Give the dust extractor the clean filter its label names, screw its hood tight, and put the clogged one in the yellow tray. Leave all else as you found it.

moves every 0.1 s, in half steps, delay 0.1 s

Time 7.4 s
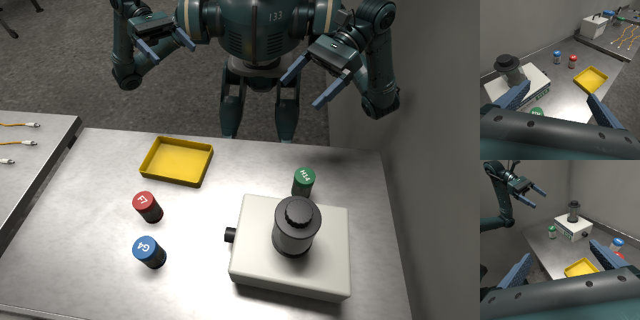C554 R454599409565536433435480426110e389649456 L527601366428551453454514587110e597642400

hold
R500496500 L500494500
R500482500e500482500 L500482500e500482500
R500466500e500466500 L500466500e500466502
R500452500e498452498 L500454500e500454500
R500448500e496448496 L500450500e498450496
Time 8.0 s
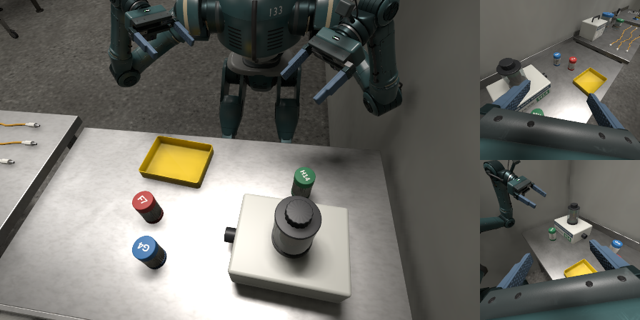C554 R454594409565535433435480426110e389645456 L527596366428551453454514587110e597637400

R500452500e498452498 L500452500e498454498
R500456500e500456500 L500456500e500456500
R500458500e500458502 L500458500e502458500
R500462500e500462502 L500462500e502460502
R500472500e506474504 L500472500e502470506
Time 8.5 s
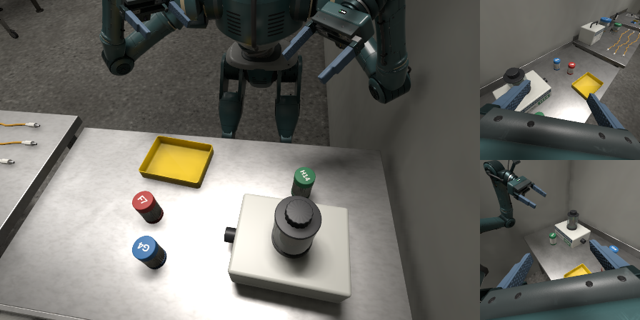C554 R454581409565536433435480426110e389631456 L527583366428551453454514587110e597625399

R500486500e506490504 L500488500
R500498500
hold
hold
hold
hold
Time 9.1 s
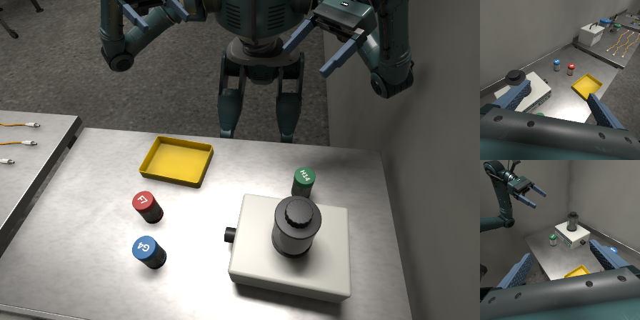C554 R454579409565536433435480426110e390628457 L527580366428551453454514587110e597621400

B504497502
B511491506
L498500498 B519483510
B526477513
B531473516
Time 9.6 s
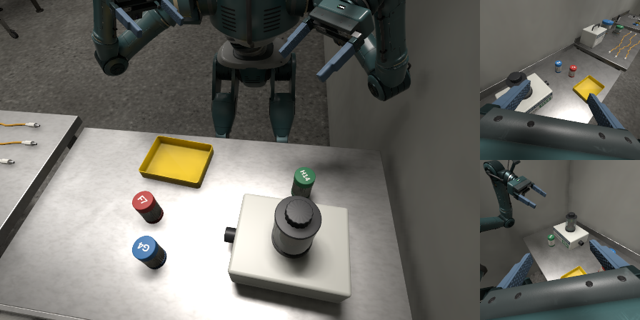C554 R450578403567536435437480425110e386628451 L524580361429551452452514586110e594621398

B535470519
B538468520
B540467521
B539467520
B536469519
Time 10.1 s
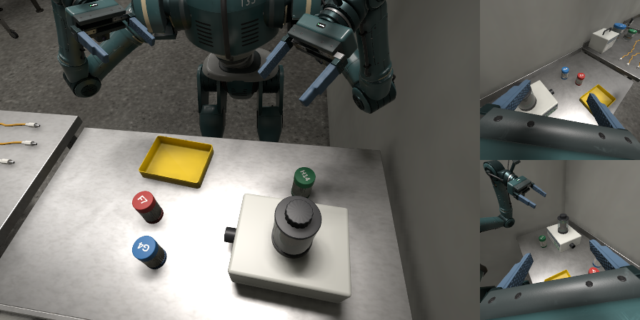C554 R436579380571536440443480420110e370628425 L514580345433551447445514583110e581621387

B533472517
B528476515
B521482511
B513488507
B506495504
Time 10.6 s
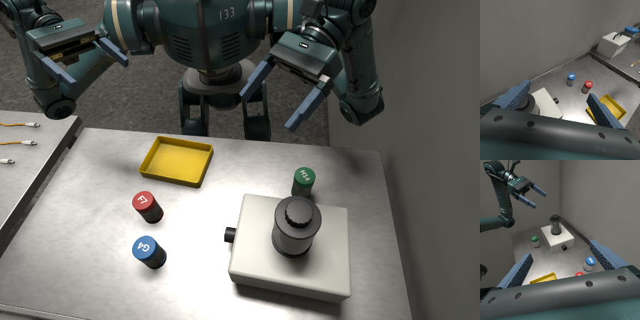C554 R427579363575536444447480417110e357628402 L506580332436551443441514580110e571621377

hold
hold
hold
hold
hold
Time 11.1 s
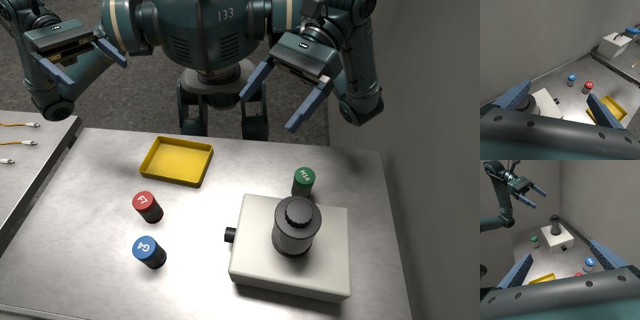C554 R427579362575535444448480417110e356628400 L506580331436551443441514579110e570621376

hold
R508506490504502502500 L502504496498504492475
R518514476508506504500 L504508492494512482500e518480504
R532522460512508504500 L508514484488520468500e528466506
R541530448516512506500 L512520478484528458500e520464500
R549536436518516508500 L512526474484538450500e512458494
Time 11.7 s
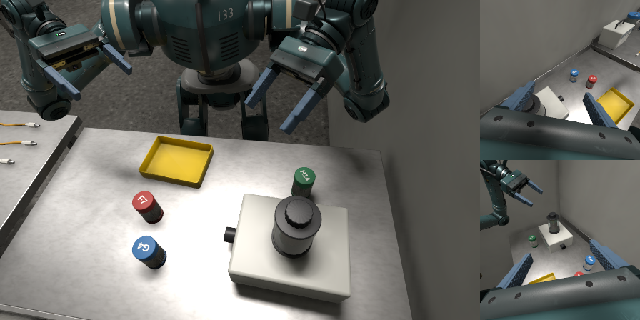C554 R431581357572540444445484418110e356625398 L507582329439557445450526583089e573617376

R553538429520518508500 L514528472483544444500e514450494
R555538427520518508500 L514526472483548444500e518440498
R555540427520518510500 L516526472485550448500e508444494
R555540427520520510500 L516526470488554450500e504448494
R555540427518520508500 L516526470490556452500e496444490
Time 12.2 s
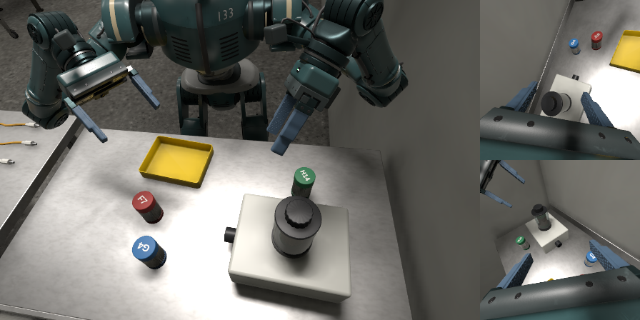C554 R446592338559556442434493425110e366619382 L511589322452577458506550586085e577603375

R555538427518520508500 L516524472494558452500e490446488
R555538429518520510500 L514526474496560456500
R555538429518522510500 L516526472498564458500
R553538431516522508500 L516526472500564460500e486436494
R547532440512518508500 L514524472504564464500e484424496
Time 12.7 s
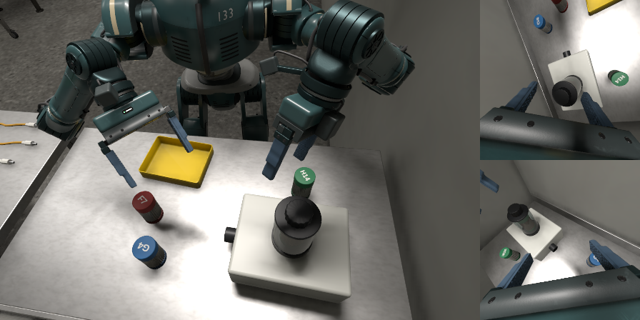C554 R461602319543571444421499439110e385615368 L516597314471592475569538562085e572591371

R538524452510514506500 L518520472506564466500e470440490
R526518468508510504500 L516524472510566470500e456454484
R514510480504508502500 L516522474512566472500e452460484
R506504492 L514516480510556478500e456472484
L508512484508542484500e462482486
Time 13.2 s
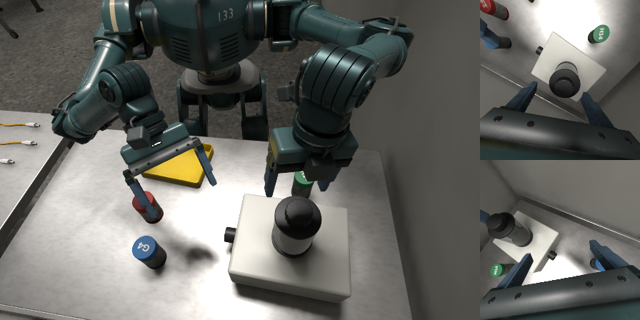C554 R469609307532578446414500449110e397611363 L520603306492599494599509510085e563575368

L506508488506528490500
L504506492504516494500
hold
L500502500500502500500
hold
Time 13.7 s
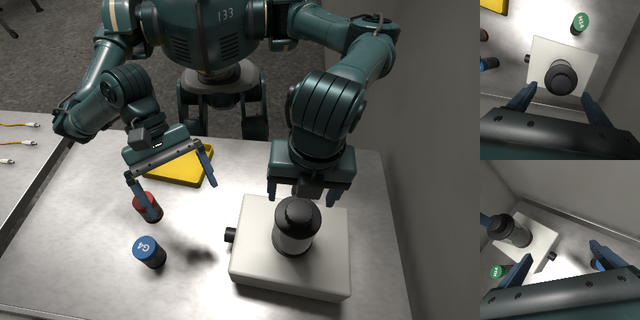C554 R470609307532578446414500449110e397611362 L522605303500600500599500486085e556573366

hold
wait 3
L502518498500500500481
L504536496
L504546496500502500500
L502542498
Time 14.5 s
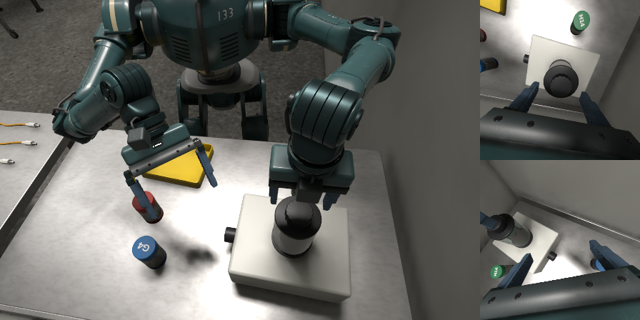C554 R470609307532578446414500449110e397611363 L522609303500600500599500486074e558575365

L502538500500502500500
L500534500
L500520500
hold
hold
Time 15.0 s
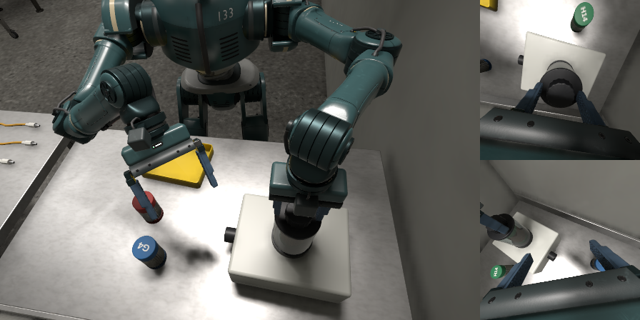C554 R470609307532578446414500449110e397611363 L523618303500600500599500484066e560580365

L500500500500500500460
L500500500500500500460
L500500500500500500460
L500500500500500500460
L498500500500502500460
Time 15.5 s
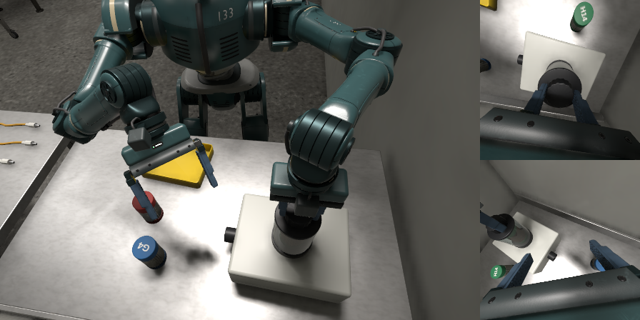C554 R470609307532578446414500449110e397611362 L523618303500600500599500485048e560580365

L498500500500502500490
L498500500500502500490
L498500500500502500490
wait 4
L498500500500488500500
L498500500500472500500
L498500500500452500500
R500500500 L498500500500434500500
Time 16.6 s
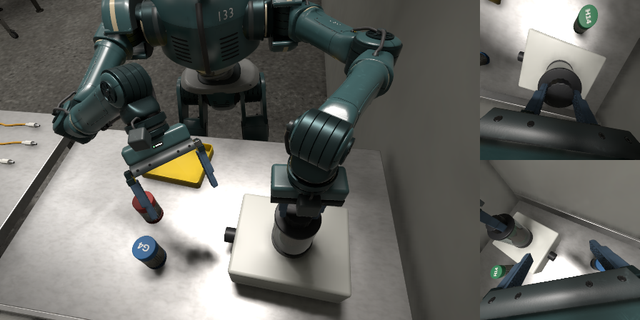C554 R470609307532578446414500449110e397611363 L523618303500600500600500497048e560580365

L498500500500408500500
L498500500500390498500
L500500500500382498500
L500500500500382498500
L500500502502384498500
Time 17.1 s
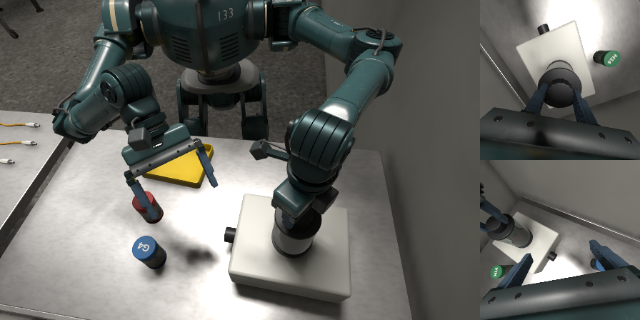C554 R470609307532578446414500449110e397611363 L522618302499600500563501578048e560580365

L500500502502384498500
L502500502502382498500
L502500504502382498500
L502500504504384498500
L502500504504384498500
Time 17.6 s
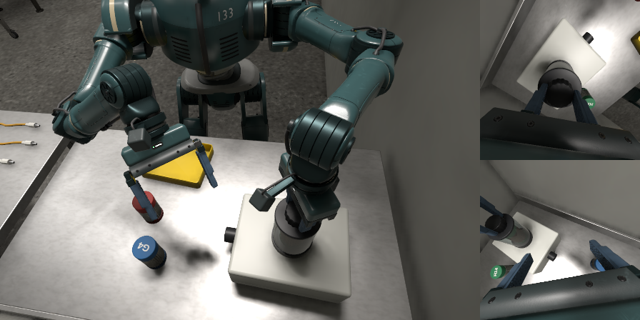C554 R470609307532578446414500449110e397611362 L522618302499600499459501591048e560579366

L500500506504384498500e496490500
L500500506504382498500
L500500506504384498500
L500500508504384498500
L498500508504382500500
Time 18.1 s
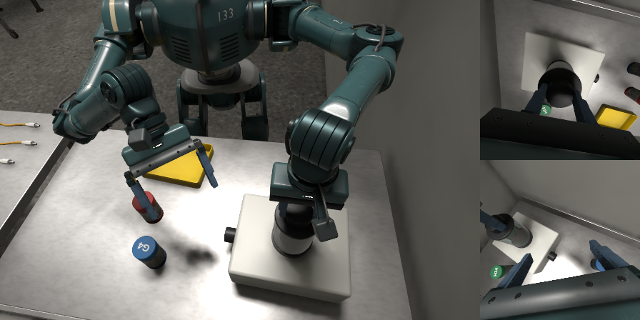C554 R470609307532578446414500449110e397611362 L523618302500600498400500506048e560578366

L498500508504384500500
L498500508504384500500
L496500508504384500500
L496500506504384500500
L496500506504384500500
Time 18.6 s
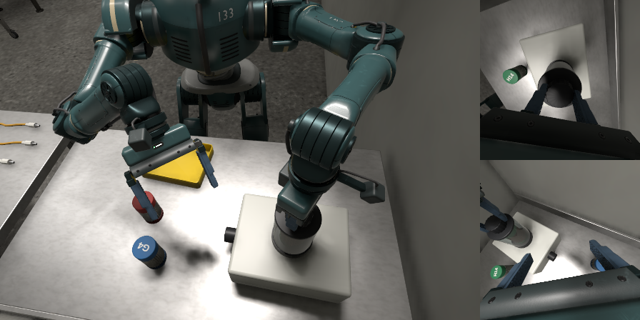C554 R470609307532578446414500449110e397611362 L523618302500600499449499414048e560577366

L494500506502384500500
L494500506502386500500
L494500504502398500500
L494500504502418500500
L494500502502452500500
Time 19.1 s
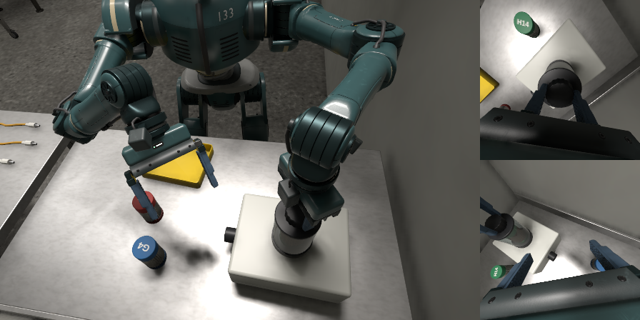C554 R470609307532578446414500449110e397611362 L523618302500600499546499411048e560576366

hold
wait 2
L500500500500500500500
hold
hold
L498500500
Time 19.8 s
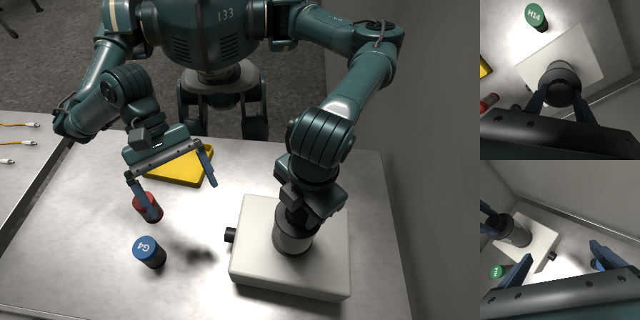C554 R470609307532578446414500449110e397611362 L523618302500600499558499419048e560576366

L498500500500508500512
L496500502502522502500
L496500502502546502500
L500500500500578500500
L500500500500604500500
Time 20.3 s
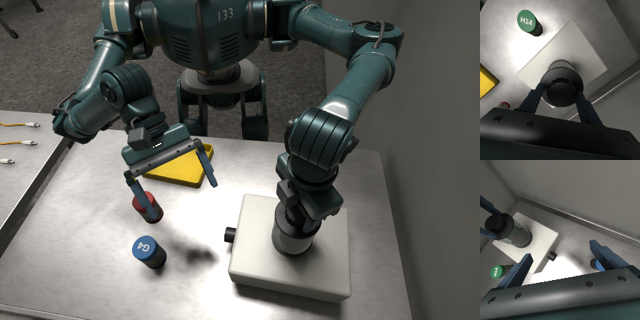C554 R470609307532578446414500449110e397611362 L523618303500600500536500407060e560576366

L500500500500614502500
L502500500500614502500
L502500500500612502500
L500500500500612500500
L500500500500614500500
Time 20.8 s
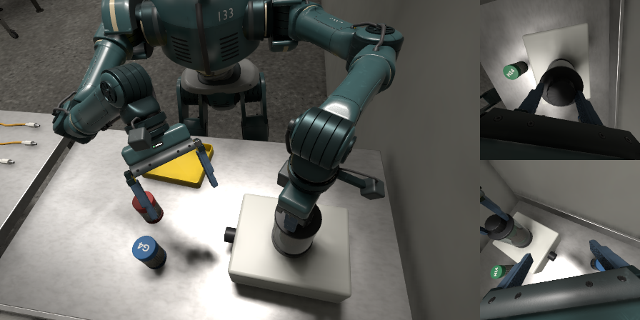C554 R470609307532578446414500449110e397611362 L523618303500600500437500422060e560578366

L502500500500614502500
L502500500500612502500
L500500500500614502500
L498500500500614502500
L500500500500612500500
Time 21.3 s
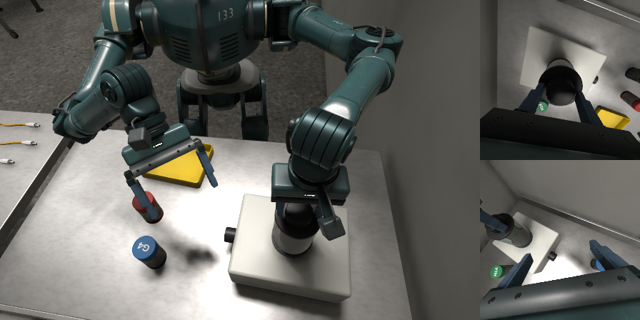C554 R470609307532578446414500449110e397611362 L523618303500600500402500518060e560579366

L502500500500614500500
L500500500500614502500
L500500498500612502500
L500500498500614502500
L500500500500614502500
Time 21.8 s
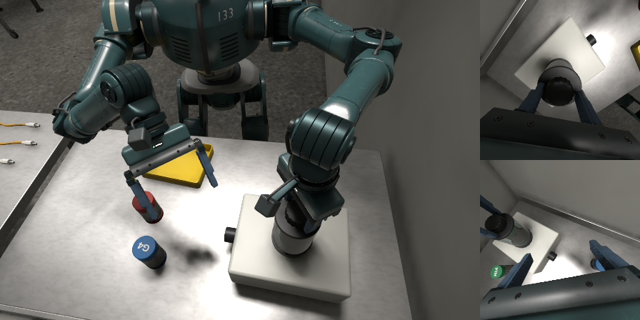C554 R470609307532578446414500449110e397611362 L523618303500600500468500595060e560579365

L500500500500614502500
L500500500500614502500
L500500500500608500500
L500500500500594500500
L500500500500566500460
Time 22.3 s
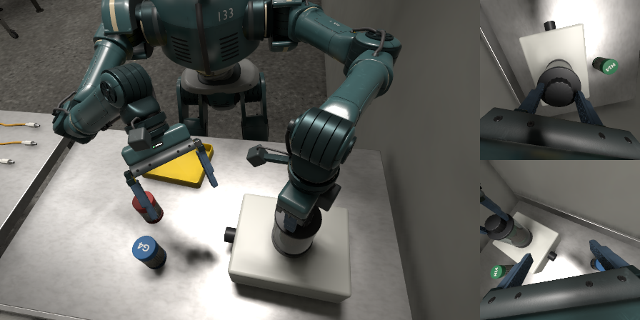C554 R470609307532578446414500449110e397611362 L523618303500600500565500576060e560580365

L500500500500516500460
L500500500500466500460
L502500500500422500460e502492502
L502500502500394498490
L502500502500386498490
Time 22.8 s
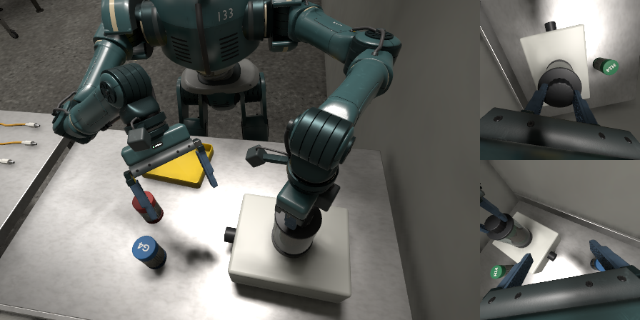C554 R470609307532578446414500449110e397611362 L522618302500600500549500587048e560580365

L504500502500386498490
L504500502500384498500
L504500504502384498500
L504500504502384498500
L504500504502384498500
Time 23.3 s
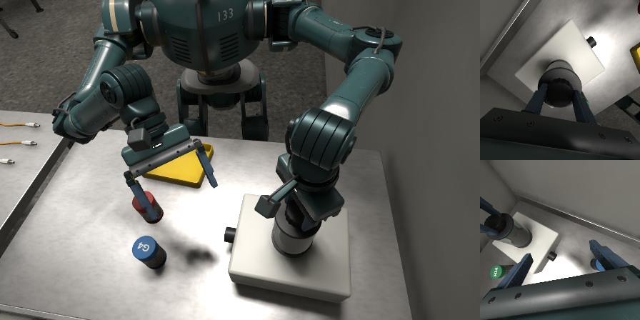C554 R470609307532578446414500449110e397611362 L522617302499600499448500585048e560579366

L502500504502384498500
L502500506502384498500
L502500506502384498500
L502500506504384498500
L502500506504386498500
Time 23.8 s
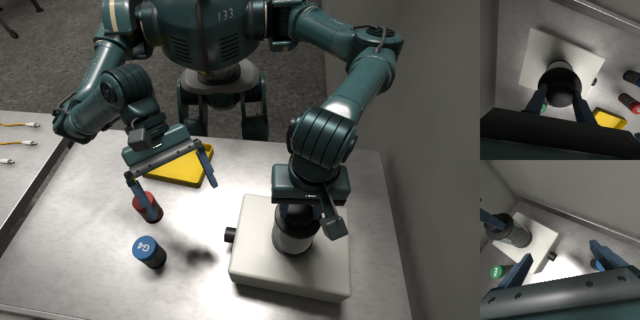C554 R470609307532578446414500449110e397611362 L523617302499600498400499494048e560578366

L500500506504386498500
L500500506504384498500
L500500506504384498500
L500500506504386498500
L498500506504386498500e496488502
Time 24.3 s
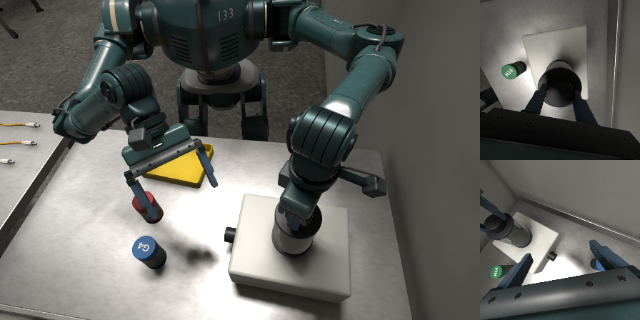C554 R470609307532578446414500449110e397611362 L523617302500600498457498410048e560578366

L498500504504386500500
L498500504504390500500
L498500504504404500500
L498500504504428500500
L498500502504462500500
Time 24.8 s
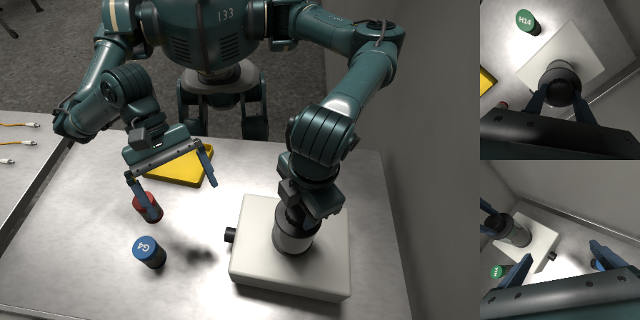C554 R470609307532578446414500449110e397611362 L523617302500600498549498413048e560576366

hold
hold
L498500502504516502513
L498500502504538502500
L500500500502570500500
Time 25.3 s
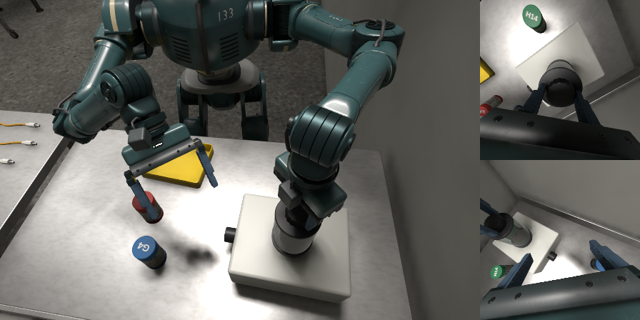C554 R470609307532578446414500449110e397611362 L523617303500600499551499414058e560576366

L502500500502598500500
L502500500502610502500
L500502500500612502500
L500502500500614502500
L500500500500614502500
